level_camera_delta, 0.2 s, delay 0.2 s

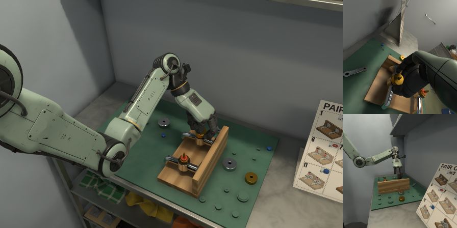R 80 724 727, 0 100 0, 79 0 -61, 40, tips 20 26 149, 31 85 150, 8 86 150, -13 52 68. Base. Camera 841, -2 66 75, 100 3 0

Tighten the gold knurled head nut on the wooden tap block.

R501500500500449501499t499500500i500501500m501500500r500498507 B500500500
